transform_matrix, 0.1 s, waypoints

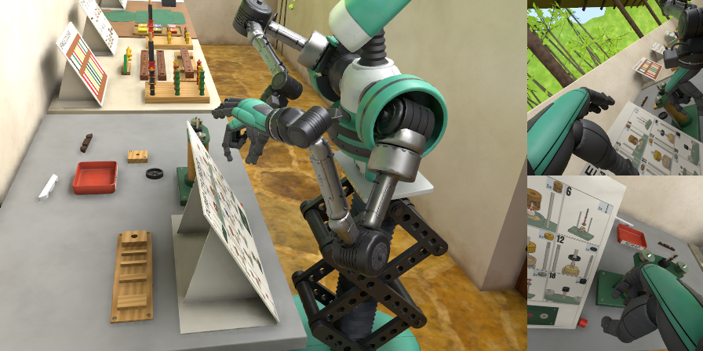R 377 6 969, 4 14 -99, 93 -36 -1, 19, tips 15 23 124, 15 70 126, 6 44 75, -10 40 66, -21 39 60. L 410 206 1118, 31 -52 -80, -41 69 -60, 96, tips 15 12 123, 21 -106 124, 4 -106 125, -13 -107 122, -28 -104 102. Base. Camera 578 1174 1536, -20 -86 -46, -98 19 7
right matrix: 0.353 0.935 0.045 0.377 0.924 -0.356 0.139 0.006 0.146 -0.007 -0.989 0.969; gripper: 0.019; thumb: 0.015 0.023 0.124; index: 0.015 0.070 0.126; middle: 0.006 0.044 0.075; ring: -0.010 0.040 0.066; little: -0.021 0.039 0.060
left matrix: -0.858 -0.410 0.308 0.410 -0.513 0.686 -0.516 0.206 0.000 -0.601 -0.799 1.118; gripper: 0.096; thumb: 0.015 0.012 0.123; index: 0.021 -0.106 0.124; middle: 0.004 -0.106 0.125; ring: -0.013 -0.107 0.122; little: -0.028 -0.104 0.102
base: 0.000 0.000 0.000

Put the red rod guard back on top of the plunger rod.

right matrix: 0.330 0.943 0.039 0.378 0.935 -0.332 0.128 0.012 0.134 -0.005 -0.991 0.909; index: 0.015 0.070 0.125; little: -0.021 0.040 0.059
left matrix: -0.858 -0.410 0.308 0.410 -0.513 0.686 -0.517 0.206 0.001 -0.602 -0.799 1.118
